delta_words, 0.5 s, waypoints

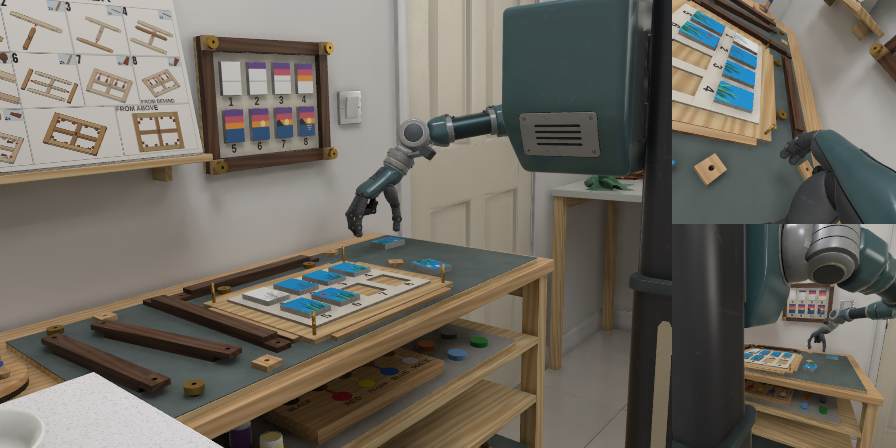R 81 279 1364, 1 100 1, -94 1 -34, 78, tips 15 0 124, 24 93 125, 6 93 125, -10 40 66, -22 39 59. Base. Camera 357, -1 19 98, 100 4 0

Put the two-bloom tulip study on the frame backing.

R right 28 down 17 away 101 ccw 21t500500500i500500500m500500500r500500499l500500500 B500500500
